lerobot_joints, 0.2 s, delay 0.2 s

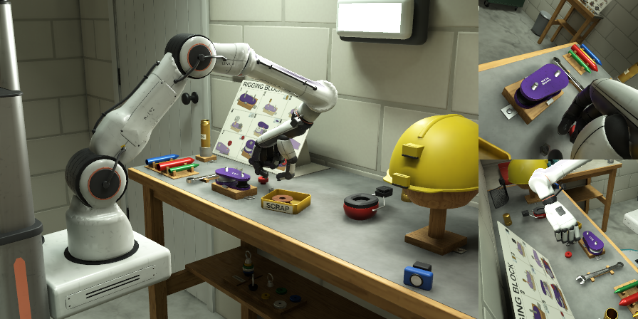R joints 11 37 77 1 103 -157, 629 0 35, 0 0 -100, -25 97 1, 13, tips 24 42 155, 24 91 157, 9 62 106, -14 57 94, -30 56 85. Torso joints 457. Base. Camera -511 -1127 533, 64 72 -26, 74 -67 -1
{"j1.pos": 11.4, "j2.pos": 37.0, "j3.pos": 76.9, "j4.pos": 0.8, "j5.pos": 103.3, "j6.pos": -156.7, "grip.pos": 10, "thumb_x.pos": 24.1, "thumb_y.pos": 42.0, "thumb_z.pos": 154.7, "index_x.pos": 24.4, "index_y.pos": 91.3, "index_z.pos": 156.5, "middle_x.pos": 9.0, "middle_y.pos": 61.6, "middle_z.pos": 105.6, "ring_x.pos": -13.9, "ring_y.pos": 57.3, "ring_z.pos": 93.6, "little_x.pos": -30.4, "little_y.pos": 55.5, "little_z.pos": 84.6, "t1.pos": 457.1, "forward.pos": 0.0, "left.pos": 0.0, "turn_left.pos": 0.0}

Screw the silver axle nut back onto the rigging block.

{"j1.pos": 11.4, "j2.pos": 37.2, "j3.pos": 77.2, "j4.pos": 1.1, "j5.pos": 102.5, "j6.pos": -156.7, "grip.pos": 9, "thumb_x.pos": 23.8, "thumb_y.pos": 42.0, "thumb_z.pos": 154.3, "index_x.pos": 24.0, "index_y.pos": 91.2, "index_z.pos": 156.5, "middle_x.pos": 8.9, "middle_y.pos": 61.7, "middle_z.pos": 105.8, "ring_x.pos": -14.0, "ring_y.pos": 57.4, "ring_z.pos": 93.7, "little_x.pos": -30.1, "little_y.pos": 55.5, "little_z.pos": 84.7, "t1.pos": 457.1, "forward.pos": -0.1, "left.pos": -0.1, "turn_left.pos": 0.0}
